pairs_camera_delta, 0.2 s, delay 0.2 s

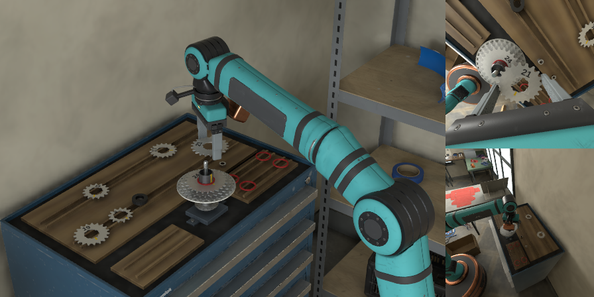R -31 -10 1762, 1 85 52, -36 -49 79, 86. Camera 1073, -1 -85 -52

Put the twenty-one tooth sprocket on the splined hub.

position x=-8 y=+43 z=-36 rotation rx=-0.1 ry=+14.1 rz=+8.5 grip=-10
